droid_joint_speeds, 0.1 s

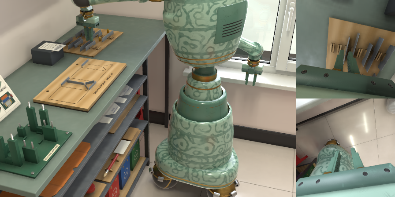R joints 34 -10 142 92 148 79 80, 3 -377 549, 1 1 -100, -87 -50 -1, 30. L joints 92 63 -103 97 110 -85 -1, 478 374 864, 0 0 -100, 87 49 0, 12. Torso joints 311. Base. Camera -1242 1246 1652, 69 -50 -52, -59 -80 -2

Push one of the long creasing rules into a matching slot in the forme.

[0.00, 0.00, 0.00, -0.01, -0.01, 0.00, 0.01, 0.73, -0.02, -0.03, 0.00, -0.02, -0.02, 0.02, 0.01, 0.89, 0.000, 0.000, 0.000, 0.00]
